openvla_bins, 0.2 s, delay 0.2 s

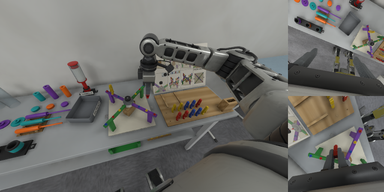R 20 -27 478, 0 71 70, -1 70 -71, 11. L -371 -97 168, 0 71 71, 91 -29 29, 110. Base. Head -24 45. Camera 475, 0 -71 -71

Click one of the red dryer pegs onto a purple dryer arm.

93 112 125 129 142 141 1 128 128 128 128 128 128 255 128 128 128 128 128
